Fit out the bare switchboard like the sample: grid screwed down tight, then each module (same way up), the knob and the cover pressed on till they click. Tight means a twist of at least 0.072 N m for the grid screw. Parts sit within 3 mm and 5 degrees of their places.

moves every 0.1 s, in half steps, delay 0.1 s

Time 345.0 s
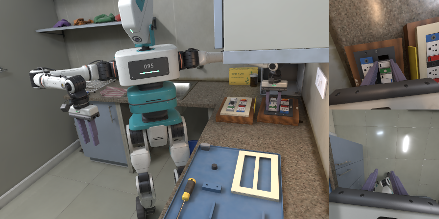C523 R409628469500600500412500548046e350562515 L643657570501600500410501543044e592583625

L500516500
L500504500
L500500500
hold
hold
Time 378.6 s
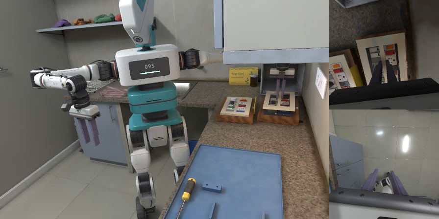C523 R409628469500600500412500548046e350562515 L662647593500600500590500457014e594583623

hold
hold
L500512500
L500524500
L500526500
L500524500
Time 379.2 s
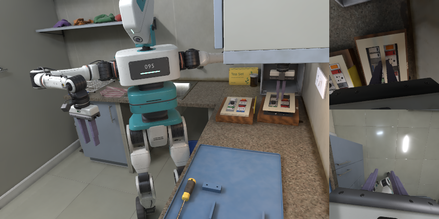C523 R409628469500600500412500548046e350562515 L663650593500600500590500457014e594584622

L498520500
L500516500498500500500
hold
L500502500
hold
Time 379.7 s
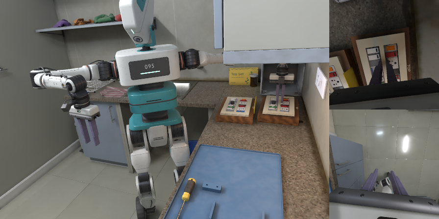C523 R409628469500600500412500548046e350562515 L663655593500600499590500457014e593585622

hold
hold
hold
L498500498
hold
hold
hold
hold
L498500500
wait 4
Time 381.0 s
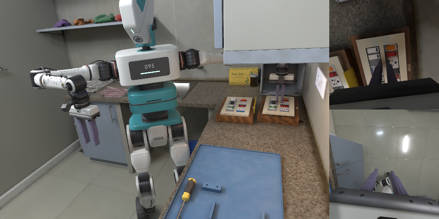C523 R409628469500600500412500548046e350562515 L662655593500600499590500457014e593585623

L498500500500500502500
hold
L500500500
hold
hold
L500500500500500500510
L500500500500500500505
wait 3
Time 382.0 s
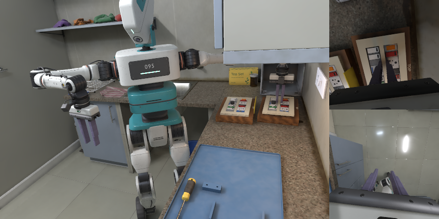C523 R409628469500600500412500548046e350562515 L662655593499600500590501457014e594585622

hold
hold
hold
L500490500
L500480500500500500540
L500486500500500500540
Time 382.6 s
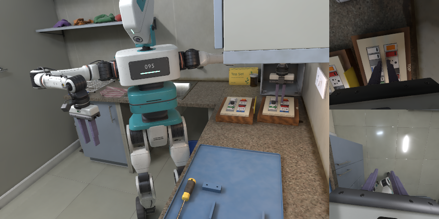C523 R409628469500600500412500548046e350562515 L662654593499600500590501457019e594585622

L500496500500500500540
L500500500500500500540
L500500500500500500540
L500500500500500500540
L500500500500500500540
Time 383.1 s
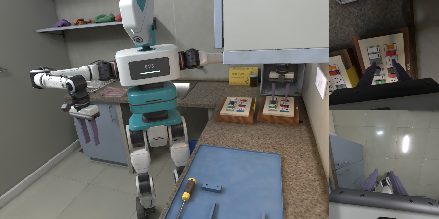C523 R409628469500600500412500548046e350562515 L662652593499600500590501457059e594584623

L500500500500500500540
L500500500500500500529
hold
L500500498
L494502485
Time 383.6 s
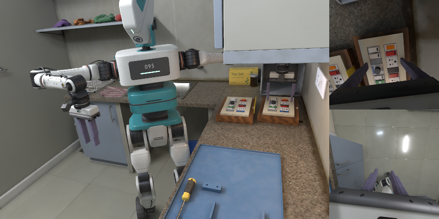C523 R409628469500600500412500548046e350562515 L662652593499600500590501457120e594584622

L486504469
L481504462500500498500
L481508462
L489514475
L497518488
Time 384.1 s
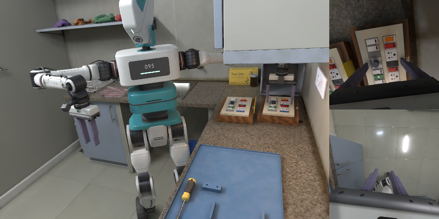C523 R409628469500600500412500548046e350562515 L658654585500600500590500457120e593585623

L498522498
L500528500
L500536500500500500500
L500542500e496518500
L500544500
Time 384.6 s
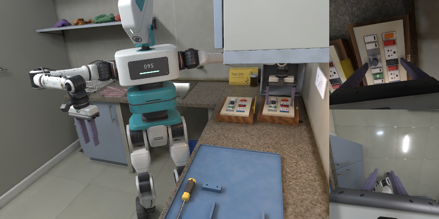C523 R409628469501600500412500548046e350562515 L658655584500600500590500457120e594585621

L500540500
L500522500
L500506500
L500502500
L500500498
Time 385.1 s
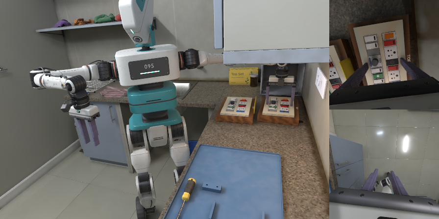C523 R409628469500600500412500548046e350562515 L658655584500600501590500457120e594586622

hold
hold
L500482500
L500460502
L498434500
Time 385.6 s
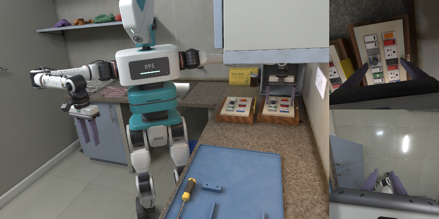C523 R409628469500600500412500548046e350562515 L658654583500600500590500457120e594585622

L493418495
L477418477
L456432455
L434460435e497474508
L418486421e499472506
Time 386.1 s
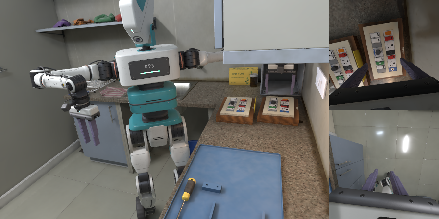C523 R409628469500600500412500548046e350562515 L653634578500600500590499457120e594581623

L411498414
L413502414
L422502423
L434502433
L452502451
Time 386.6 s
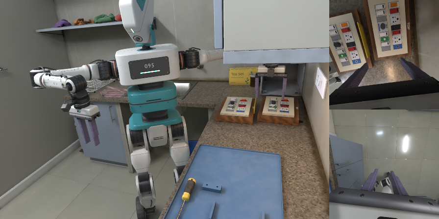C523 R409628469500600500412500548046e350562515 L630632556501600501590499457120e595576621

L470500469
L484500486
hold
hold
hold
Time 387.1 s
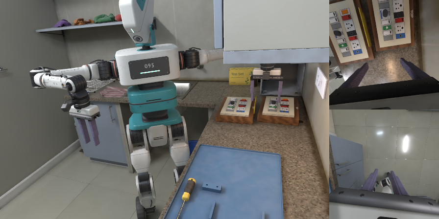C523 R409628469500600500412500548046e350562515 L623632548501600500590500457120e597576618

hold
hold
hold
hold
hold
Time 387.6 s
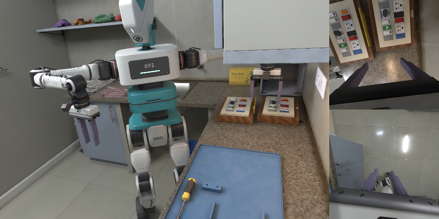C523 R409628469500600500412500548046e350562515 L623632548500600500590500457120e597576618

hold
hold
hold
hold
hold
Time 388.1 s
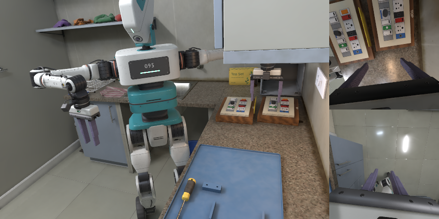C523 R409628469500600500412500548046e350562515 L623632548500600500590500457120e597576618

done
